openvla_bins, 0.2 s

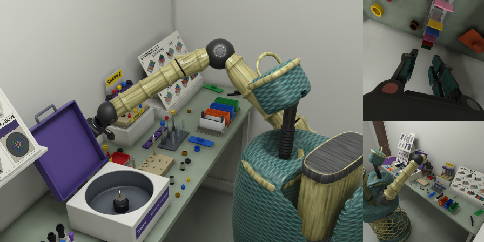R -413 95 1789, -57 55 61, -37 49 -79, 36. Base. Camera 1922, -2 -86 -52

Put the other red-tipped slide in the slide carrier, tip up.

128 129 128 128 128 128 83 128 128 128
